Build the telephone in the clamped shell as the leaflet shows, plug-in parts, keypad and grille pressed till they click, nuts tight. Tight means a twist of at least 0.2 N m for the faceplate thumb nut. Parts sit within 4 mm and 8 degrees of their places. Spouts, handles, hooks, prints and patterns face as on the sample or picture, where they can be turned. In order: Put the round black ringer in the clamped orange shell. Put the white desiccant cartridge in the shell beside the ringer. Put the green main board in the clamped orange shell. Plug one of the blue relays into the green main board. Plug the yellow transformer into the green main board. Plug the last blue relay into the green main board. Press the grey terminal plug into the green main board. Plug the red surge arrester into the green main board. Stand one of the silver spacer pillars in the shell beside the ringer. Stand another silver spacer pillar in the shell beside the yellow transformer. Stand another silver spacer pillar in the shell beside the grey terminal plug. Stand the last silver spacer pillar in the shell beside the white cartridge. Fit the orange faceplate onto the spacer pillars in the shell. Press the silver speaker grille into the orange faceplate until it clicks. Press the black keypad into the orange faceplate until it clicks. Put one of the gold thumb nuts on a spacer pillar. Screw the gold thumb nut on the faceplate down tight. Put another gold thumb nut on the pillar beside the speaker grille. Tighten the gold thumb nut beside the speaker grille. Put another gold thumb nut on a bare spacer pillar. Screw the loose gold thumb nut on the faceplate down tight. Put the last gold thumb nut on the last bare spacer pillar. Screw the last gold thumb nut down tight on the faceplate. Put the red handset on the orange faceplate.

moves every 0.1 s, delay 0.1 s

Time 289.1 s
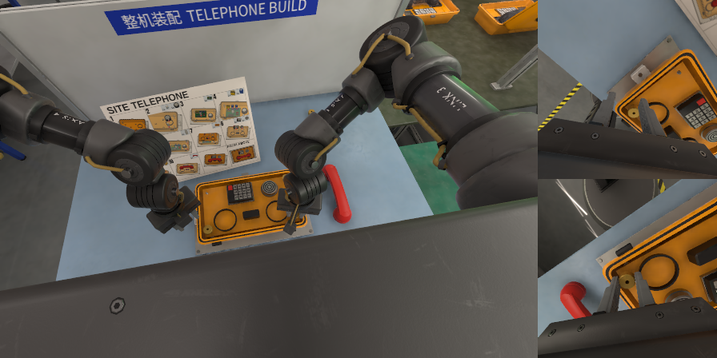C563 R517672302500600500406500534026e554572341 L441663294500600500572500570041e390564311

R500500500500566500500
R500500500500567500500
R500500500500567500500
R500500500500568500500e504505499
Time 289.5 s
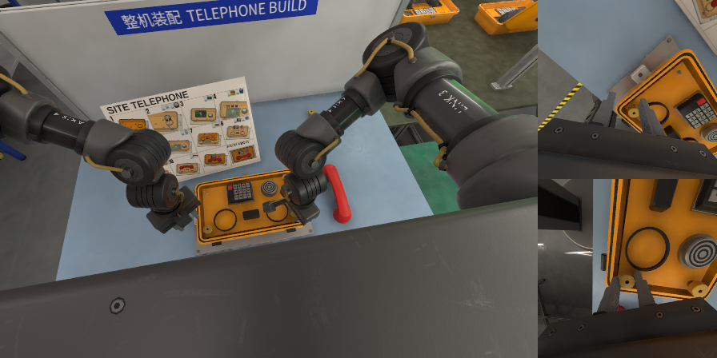C563 R517672302500600500456500590026e556574340 L441663294500600500572500570041e390564311

R500500501500567500500
R500500501500566500500
R500500501500566500500
R500500501500567500500e504504499
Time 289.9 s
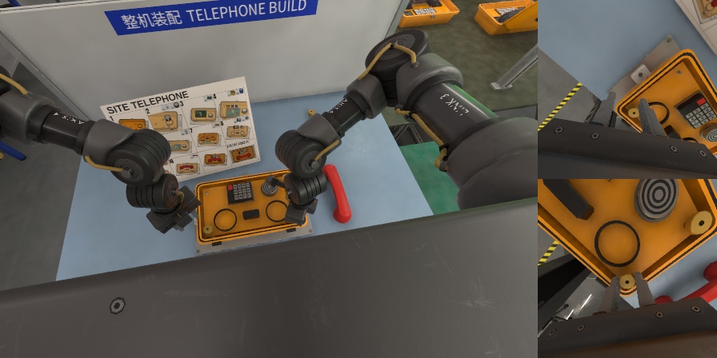C563 R517672302500600500551500586026e558577340 L441663295500600500572500570041e390564311

R500500501500567500500
R500500502500567500500
R500500502500567500500
R501500502501567500500
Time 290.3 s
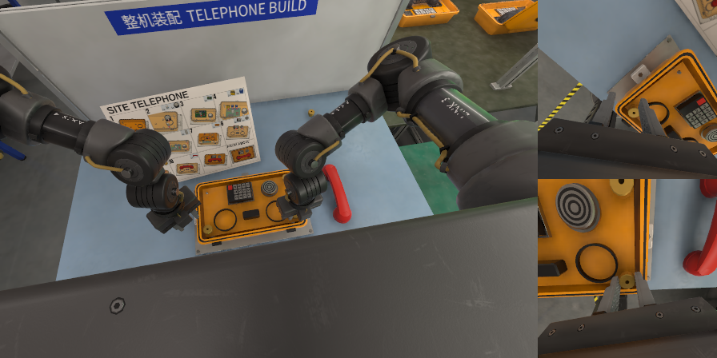C563 R517673302500600500599500514026e560580339 L441663295500600500572500570041e390564311

R501500502501567500500e502503499
R501500502500567499500e499499500
R501500502500566499500e495492503
R501500502500567499500
